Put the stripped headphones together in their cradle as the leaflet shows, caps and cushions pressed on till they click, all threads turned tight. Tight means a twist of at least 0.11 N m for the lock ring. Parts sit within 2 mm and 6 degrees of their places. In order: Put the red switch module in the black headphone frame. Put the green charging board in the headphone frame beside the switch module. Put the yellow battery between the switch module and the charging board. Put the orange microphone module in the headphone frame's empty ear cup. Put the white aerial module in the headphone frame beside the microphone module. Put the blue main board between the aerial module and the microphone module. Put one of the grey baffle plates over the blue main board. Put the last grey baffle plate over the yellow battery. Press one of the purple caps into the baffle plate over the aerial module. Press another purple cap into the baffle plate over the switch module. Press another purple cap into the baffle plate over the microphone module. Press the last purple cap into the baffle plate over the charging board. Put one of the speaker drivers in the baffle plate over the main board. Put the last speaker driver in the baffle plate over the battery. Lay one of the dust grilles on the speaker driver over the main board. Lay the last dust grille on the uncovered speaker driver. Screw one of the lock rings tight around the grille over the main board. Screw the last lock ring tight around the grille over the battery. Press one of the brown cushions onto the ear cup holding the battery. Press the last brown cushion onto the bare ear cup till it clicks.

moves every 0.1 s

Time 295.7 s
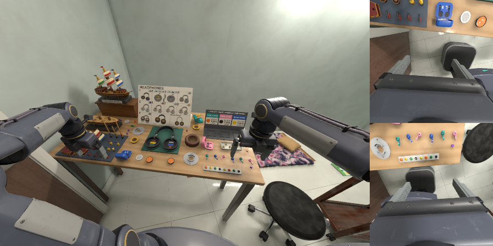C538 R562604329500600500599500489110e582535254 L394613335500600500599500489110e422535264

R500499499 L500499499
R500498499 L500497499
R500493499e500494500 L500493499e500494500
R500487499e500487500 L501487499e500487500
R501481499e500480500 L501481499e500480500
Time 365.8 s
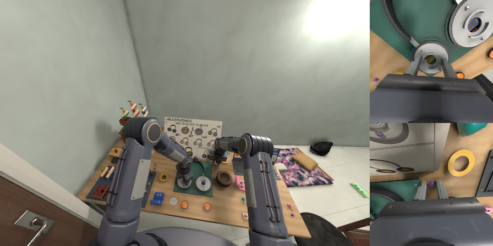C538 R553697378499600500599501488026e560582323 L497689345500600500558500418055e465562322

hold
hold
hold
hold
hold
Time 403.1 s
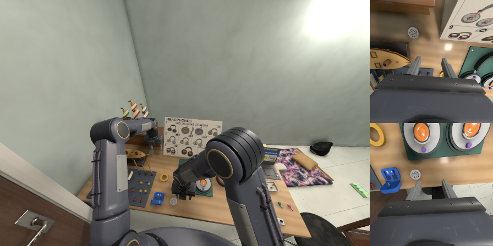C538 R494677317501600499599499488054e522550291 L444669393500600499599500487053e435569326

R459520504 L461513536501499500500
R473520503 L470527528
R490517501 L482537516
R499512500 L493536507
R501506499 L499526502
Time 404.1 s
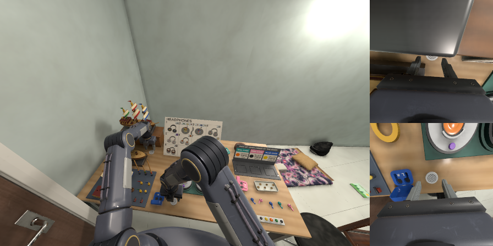C538 R482687318500600500599500488054e510559295 L430687405500600500599500488053e432592335

hold
L501499499
hold
hold
R502500499 L502498499
hold
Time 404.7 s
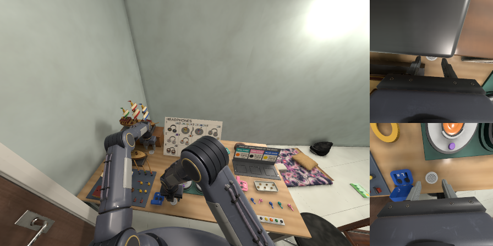C538 R482687318500600500599500488054e510559295 L430687405500600500599500488053e432592336

R502499499
hold
hold
R501512499
R500523498501501500500
R501525498
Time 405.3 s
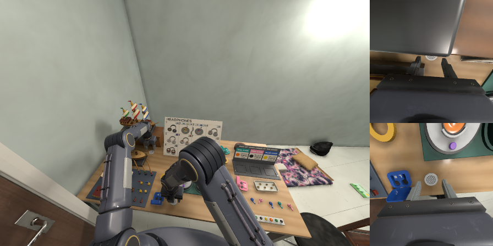C538 R482692318500600500599500488054e508562296 L430687405500600500599500488053e432592336

R500517499
R501509500
R501504500
hold
hold
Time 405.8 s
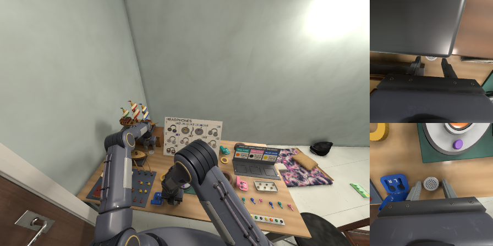C538 R482697318500600500599500488054e506566298 L430687405500600500599500488053e432592335

hold
R500499499500500500482
hold
hold
hold
hold
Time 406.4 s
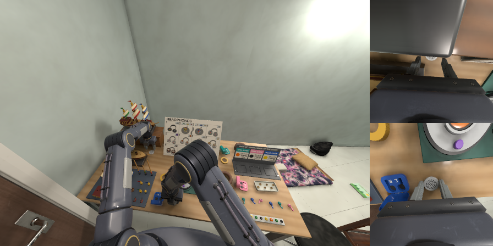C538 R482697318500600500599500488039e506566298 L430687405500600500599500488053e432592335

hold
R501493499
R502481499
R507469502
R515463507
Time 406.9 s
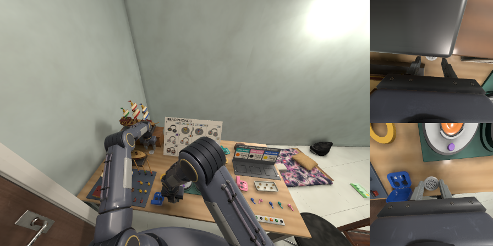C538 R483690318500600500599500488039e509561296 L430687405500600500599500488053e432592335

R530467514
R544478522
R554488527
R558495528499499500500
R556499527
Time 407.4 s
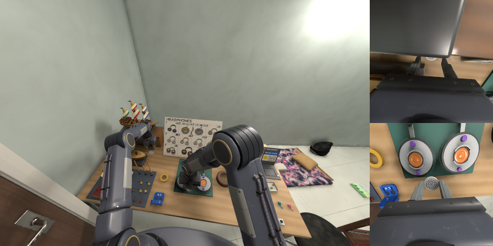C538 R507680331500600499599500488039e529553300 L430687405500600500599500488053e432592335

R554501527
R548502524
R539503519
R525506512
R511509505
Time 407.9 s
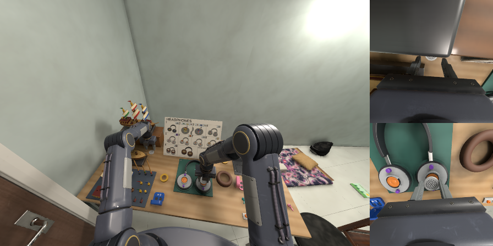C538 R526682342500600499599500488039e545556306 L430687405500600500599500488053e431592335

R503510500
R500506499
hold
hold
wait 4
R501502499501500500500 L501511498
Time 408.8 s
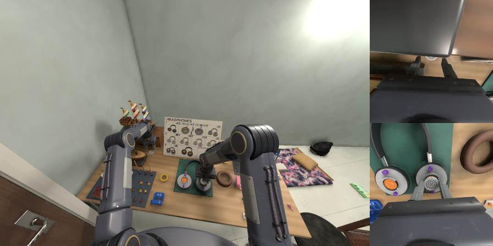C538 R527685342500600499599500488039e544557308 L430687405500600500599500488053e431591335

R502504500 L501523498
R502505499 L501525498
R501504500 L500517499501500501500
R500503499 L500509499
R500503499 L500503499
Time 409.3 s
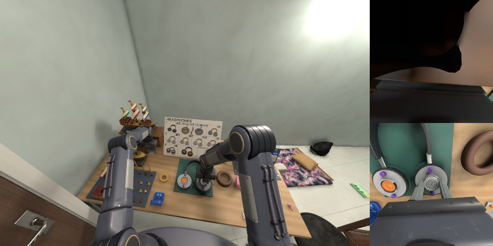C538 R527687342500600500599500488039e544559309 L430697405500600500599500488053e432597337

L501500499500500500500
hold
R501501499
hold
R501499499
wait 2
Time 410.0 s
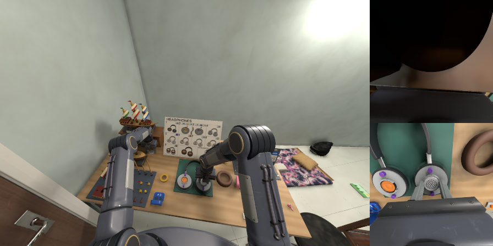C538 R527687342500600500599500488039e543559309 L430697405500600500599500488053e432598337

R500500499
R500500499500500500510 L500499499500500500482
R500499499500500500505
hold
hold
hold
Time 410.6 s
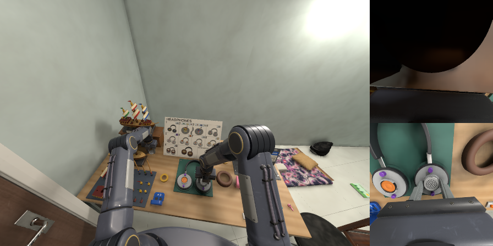C538 R527687342500600500599500488044e543559309 L430697405500600500599500488039e432598337

hold
L501498499
R501493499 L501489499
R502484499500501500500 L501477498
R507482504500503500500 L503462496
R516486512500507500500 L507453493
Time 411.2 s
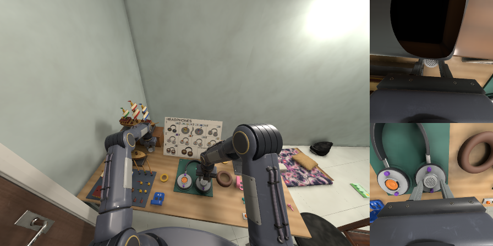C538 R529682343500600500599500486044e545556307 L431687404500600500599500488039e432592336

R528491524500514500500 L517454484
R538493532500522500500 L528464473
R545494538500529500500 L540478463
R546495539501532500525 L547491457
R545496539501531500500 L549500454
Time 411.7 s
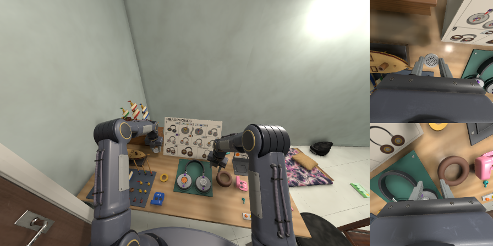C538 R546679360500600500586500449044e553560310 L446674391499600501599501488039e436570327

R544496538501530500500 L551502452
R538497532500523500500 L550503453
R532499527500516500500 L551503452
R524505521501509500500 L550503453
R521511516501504500500 L550503453
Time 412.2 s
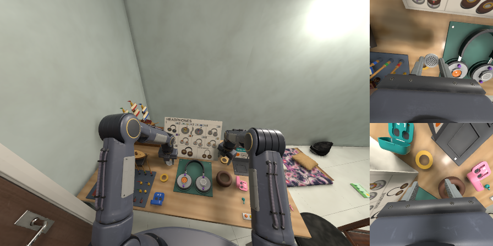C538 R564679376500600500562500421069e559569316 L472676367499600501599501488039e449558320

R519514514 L550504454
R517514513 L548505455
R511511509 L540509462
R507508506 L531513469
R504505504 L519515480
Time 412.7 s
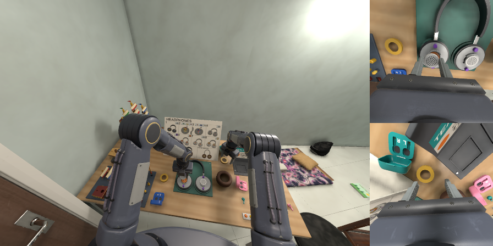C538 R572686383500600500561500421069e563578321 L496681346499600500599501488039e466555315

R502502502 L508515492
L501511498
R499500499 L499506500
L499501500
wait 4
R499498499 L499500499
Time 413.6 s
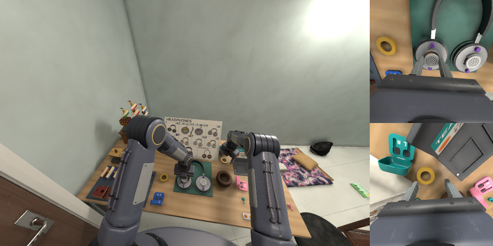C538 R572687383500600500561500421069e563579321 L497685345500600500599500488039e470558317

hold
hold
hold
L499499499
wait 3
L500502500500501499500
L500504500
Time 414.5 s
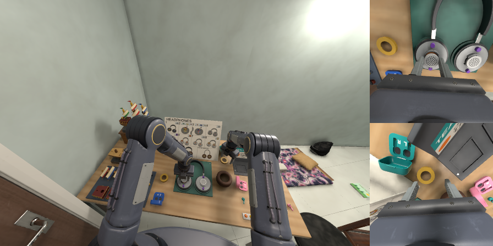C538 R572686383500600500561500421069e563579321 L496685345500600500599500488039e470558317

L500505500500501500500
L500504499
L500503499
R499499499 L499502499
hold
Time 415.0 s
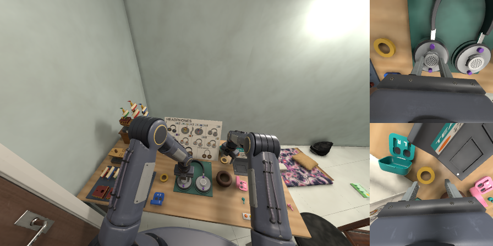C538 R572686383500600500561500421069e563579321 L497688345500600500599500487039e470560318

hold
hold
R500506503500501499500
R500513507
R499517510
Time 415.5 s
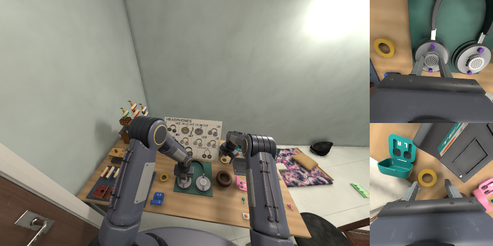C538 R572690385501600500560500420069e563582323 L496688345500600500599500487039e470560319

R498516510
R498514506
R499510502500500500500
R499505500
R499502499
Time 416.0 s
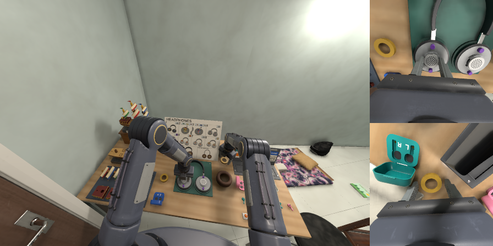C538 R571696387501600500560500420069e562589325 L496688345500600500599500487039e470560318

R499500499
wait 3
R500499499500500500481 L500500499500500500510
L500500499500500500505
hold
hold
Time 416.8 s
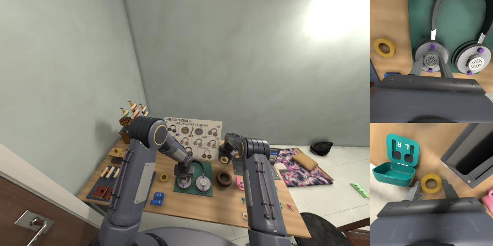C538 R571696387501600500560500420054e562589325 L497688345500600500599500487048e471560318

hold
hold
R500494497 L500494499
R501485493 L500485499
R501476489 L493480501500493499500
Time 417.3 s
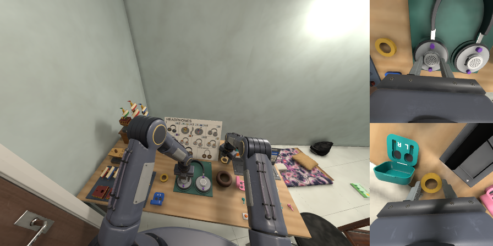C538 R571695387500600500560500420054e563586324 L497686345500600500599500487044e470558317

R498472485 L481485503500481499500
R493474483 L470492506500467500500
R486477483 L466497507500457500500
R479482480500491500500 L465499507500450500500
R472485476500475500500 L466499506499447500500
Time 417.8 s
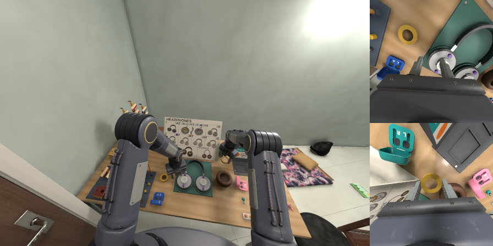C538 R566682378501600500563500423054e561572318 L483681348501600500589499545044e465554314

R471490475500461500500 L466500506499447500525
R476495479499454500500 L467501507500449500500
R481498483499449500500 L466504507500452501500e494504505
R484499486500448500500 L469507506500460501500e493506508
R485499486500448501500 L476511504500473500500e495509510
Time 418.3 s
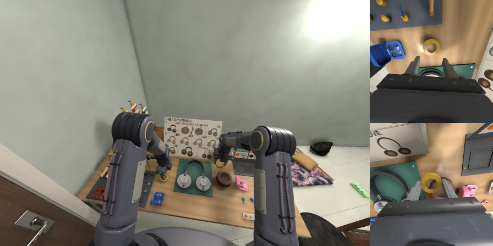C538 R555679368500600500600500492054e563564313 L466683352500600500523500597065e462554316

R486499486500448501500 L488513502500487500500e500511511
R487499487500447500500 L497512500
R487499487500447500500 L501507499
R487499487500448500500
R487499488500448500500 L500500499
